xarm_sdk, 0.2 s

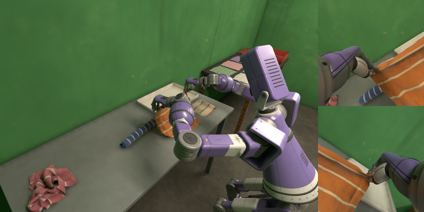R 627 -102 1057, 40 0 -91, 91 1 40, 0, tips 15 38 125, 22 50 126, 2 46 125, -13 47 122. L 621 207 1058, 41 0 -91, -91 -1 -41, 0, tips 14 -39 125, 22 -49 125, 6 -50 127, -12 -46 122. Base. Camera 18 922 1702, 53 -64 -56, -75 -66 5
right.set_servo_cartesian([626.5, -102.3, 1057.0, 156.2, 0.1, 90.8])
right.set_gripper_position(0)
right.move_thumb(15.3, 37.9, 125.1)
right.move_index(22.1, 50.2, 125.7)
right.move_middle(2.4, 46.2, 124.9)
right.move_ring(-12.5, 47.3, 121.8)
left.set_servo_cartesian([621.3, 207.5, 1057.9, -155.7, 0.0, -89.5])
left.set_gripper_position(0)
left.move_thumb(14.1, -38.6, 125.1)
left.move_index(22.3, -49.4, 125.4)
left.move_middle(5.8, -49.9, 126.6)
left.move_ring(-12.5, -46.5, 122.0)
base.move(0.0, 0.0, 0.0)

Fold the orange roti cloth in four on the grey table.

right.set_servo_cartesian([630.3, -102.0, 1093.1, 150.8, -0.1, 90.8])
right.move_thumb(18.8, 73.3, 107.3)
right.move_index(18.1, 28.2, 114.7)
right.move_middle(5.3, 37.7, 119.8)
right.move_ring(-12.5, 47.8, 121.8)
left.set_servo_cartesian([624.7, 207.3, 1093.0, -150.6, 0.0, -89.5])
left.move_thumb(18.9, -74.1, 107.9)
left.move_index(18.1, -29.0, 115.3)
left.move_middle(5.0, -38.0, 120.0)
left.move_ring(-12.5, -46.4, 122.0)
base.move(0.0, 0.2, 0.0)
